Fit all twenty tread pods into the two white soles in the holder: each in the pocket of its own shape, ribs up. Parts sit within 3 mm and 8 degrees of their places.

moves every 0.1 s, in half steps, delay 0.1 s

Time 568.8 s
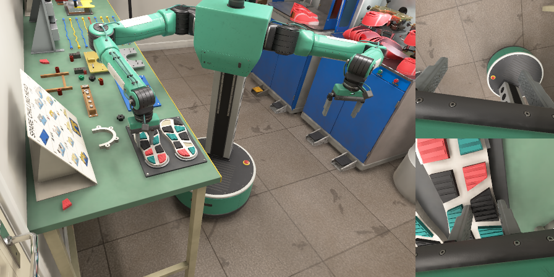C539 R455706482500600500408500461039e402630556 L647667502500600500400500497110e698631577

R499490504
R495474505500502500500
R489446512500506500500
R476420526500512500500
R454408548502522500500e461456551
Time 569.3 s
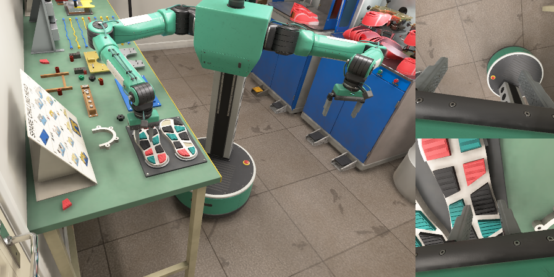C539 R454701483499600500407500462039e400627557 L647667502500600500400500497110e698631577

R429414569504532501512e451458572
R414438585504540503500e445468591
R408466592504544503500
R406484593504546503500
R404496593503546505500
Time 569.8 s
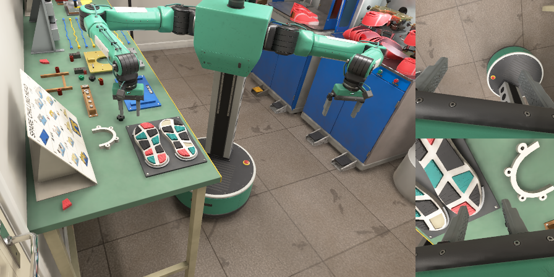C539 R436682501498600502400498492051e387619578 L647667502500600500400500497110e698631577

R404500593503546505500
R405500595503546505500e472506611
R406500593503546505500e480504608
R406500593503544505500e486508609
R406500593503544507500
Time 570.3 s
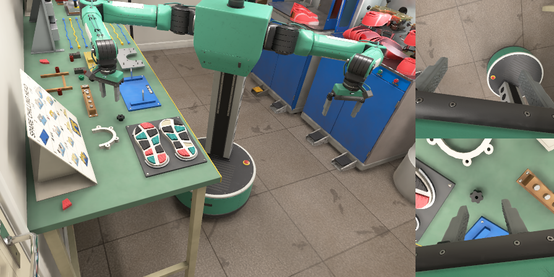C539 R411682526496600505406494534051e379620609 L647667502500600500400500497110e698631577

R406498593501546506500
R408502594501546506500
R408500592501546506500
R408498592503544507500
R408498592502544509500
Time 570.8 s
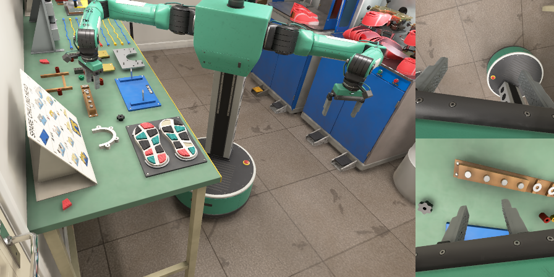C539 R386682550494599508429490569051e379626638 L647667502500600500400500497110e698631577

R408498592500544508500
R406498593498546508500
R408500594500546508500e526518564
R408500592500544508500
R409498590500544508500
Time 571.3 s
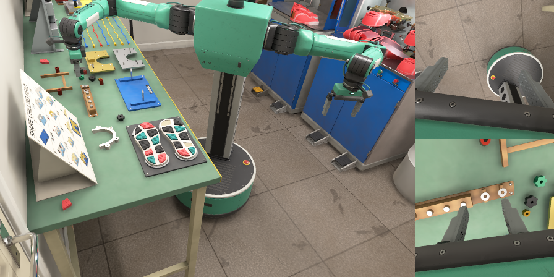C539 R361682575491599512464486592051e386630660 L647667502500600500400500497110e698631577

R408498592500544510500
R408498592498544510500e521510539
R408498594498544510500e516512530
R408498592498544510500e512508521
R409498590498544512500e507502514
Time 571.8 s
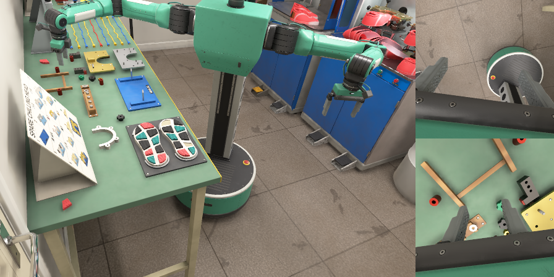C539 R337682600489598515506486599051e391632671 L647667502500600500400500497110e698631577

R409498590498544512500e505504507
R410500592498544512500
R408506592498544512500
R408522592498544512500
R409550590497544514500
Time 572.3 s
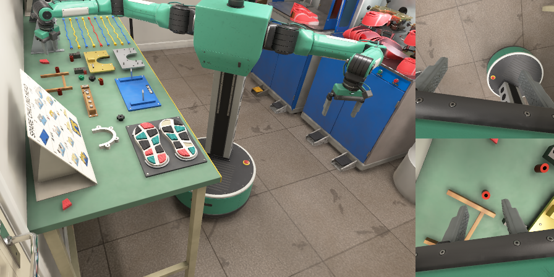C539 R312683625487598517547490588051e392633672 L647667502500600500400500497110e698630577

R412572584499542514500
R422582574498538512500e472504447
R438570557498528510500
R460542535498516508500
R480518516499508506500
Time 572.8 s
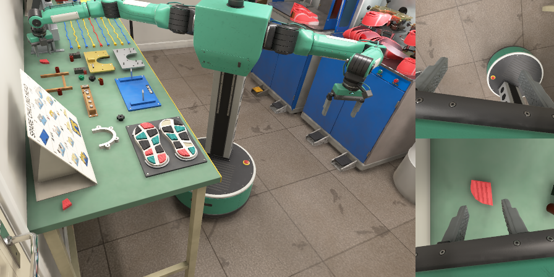C539 R291701646486597520575497566051e387632661 L647667502500600500400500497110e698630577

hold
R500498500
hold
hold
hold
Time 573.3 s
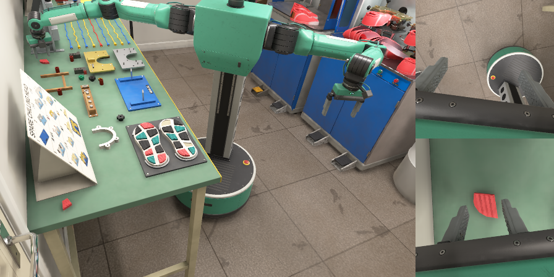C539 R288704648484597520578499563051e385632658 L647667502500600500400500497110e698630577

hold
R504496499
hold
R504496501
hold
hold
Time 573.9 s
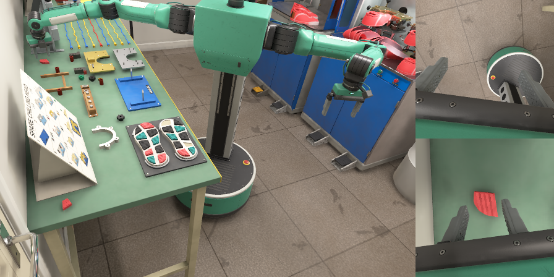C539 R289704648484597520577499563051e386632659 L647667502500600500400500497110e698630577

R502500502
R501510504
R499522504
R500528502
R500524500
R502516502
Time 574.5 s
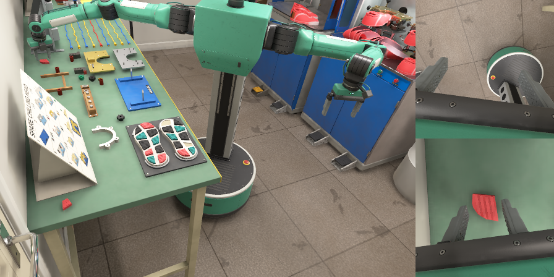C539 R288708648485597520578499563051e385632657 L647667502500600500400500497110e698630577

R502506502
hold
R502498500
R504498501500500502474
R502498502
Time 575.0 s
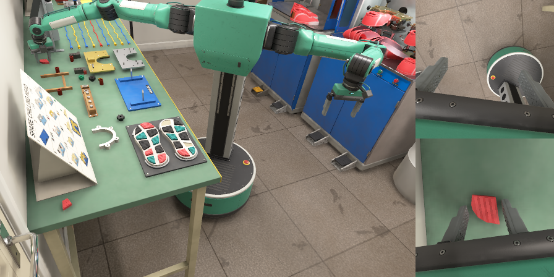C539 R288711648484597520578499563051e384632655 L647667502500600500400500497110e698630577

R501498504500500500500
hold
hold
hold
R504490501
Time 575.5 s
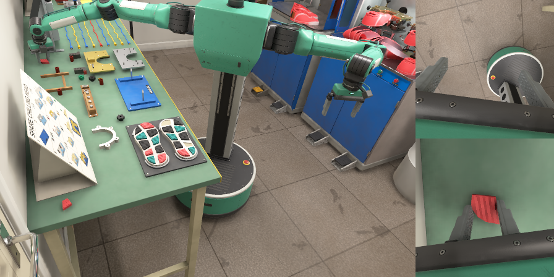C539 R288711648484597520578499563037e384632656 L647667502500600500400500497110e698630577

R506478499500498500500
R513450495500494498500
R526422485503486495500
R553404468504466489500
R579396451507448485500e534506566
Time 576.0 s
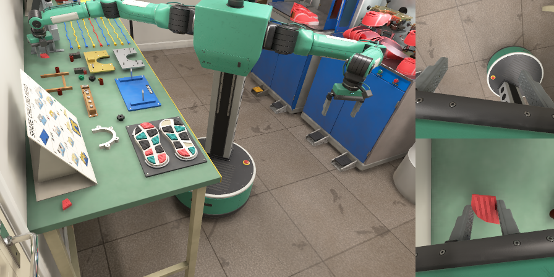C539 R292699645485597520572497569037e387632662 L647667502500600500400500497110e698630577

R598404438508436481500e531504557
R608422430509430477500e526504542
R613454425507426475500
R613480423505424476500
R615496425505424476500
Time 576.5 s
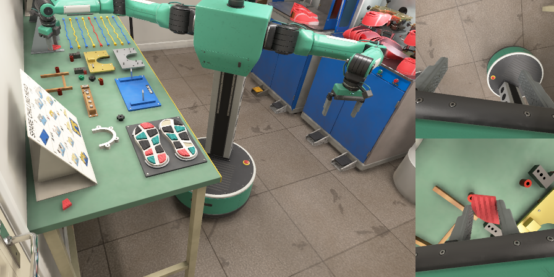C539 R318679627489598519517483597037e395633676 L647667502500600500400500497110e698630577

R617498426505424476500e506500509
R617500426503424476500e502502502
R615500425503424476500e497502495
R615500425500424478500e492498488
R615500423500424478500e486496479
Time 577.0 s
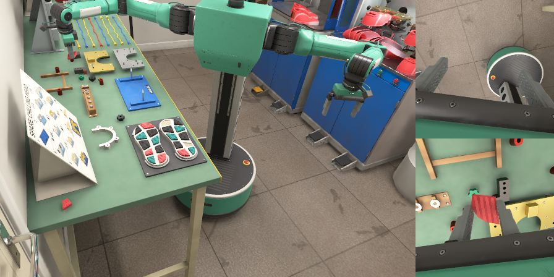C539 R348679607496598518447483583037e396632678 L647667502500600500400500497110e698631577

R615500423498424477500e483498474
R615500423498422477500e477496463
R617500426496422477500e475492460
R617500426496424479500e472494447
R615500425496424479500
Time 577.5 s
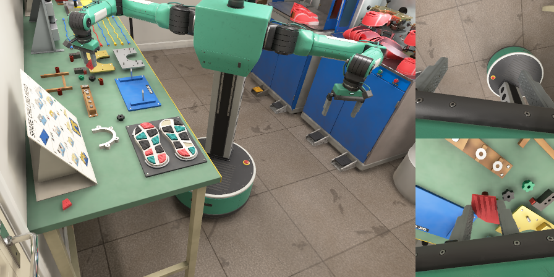C539 R378679587502599516404498528037e391631671 L647667502500600500400500497110e698631577

R615498425494424478500
R617500426492424478500
R617500426492424480500
R617500426492424480500
R617498426490424480500
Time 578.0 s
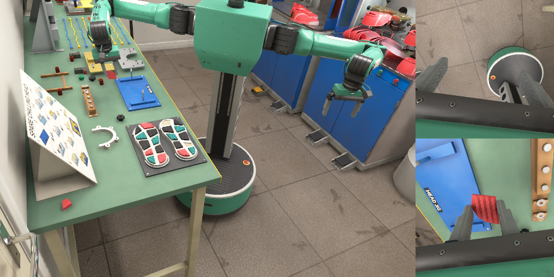C539 R407679567508599515409514460037e383627652 L647667502500600500400500497110e698631577

R617498426488424479500
R617500428487424481500e488480379
R617500428487424481500e496478369
R615498425485424481500e504480366
R615504425484424480500e515488366
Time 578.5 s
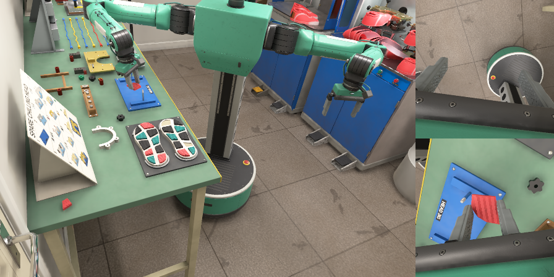C539 R437679546515598513460518410037e378623620 L647667502500600500400500497110e698630577

R615516427483424482500
R614544429483426482500
R608570430483430482500
R589586442485442485500e539538396
R565586460488458489500 Le499496496
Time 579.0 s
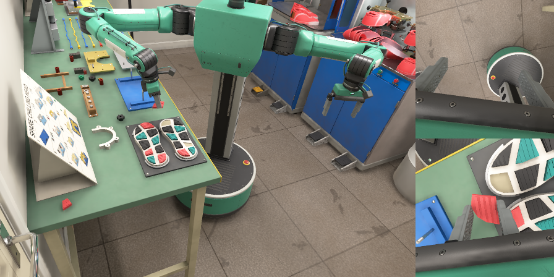C539 R466690527522597512527506404037e384625585 L647667502500600500400500497110e698631577

R536562481491476494500
R515534495
R504514501
hold
hold
